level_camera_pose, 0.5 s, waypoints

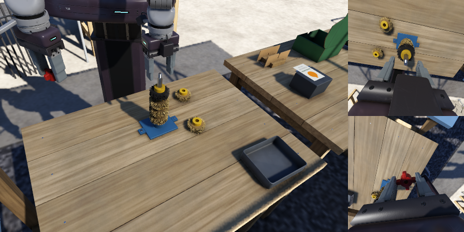R -294 363 497, 0 100 0, -90 0 44, 49. L -15 406 591, 1 100 -1, -86 1 -51, 60. Base. Camera 1414, 5 71 70, 100 -7 0
R427591374500600500410500544049 L496602398501600499414501449060 B500500500

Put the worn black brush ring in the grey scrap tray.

R427591374500600500410500544040 L496615398501600500414501449060
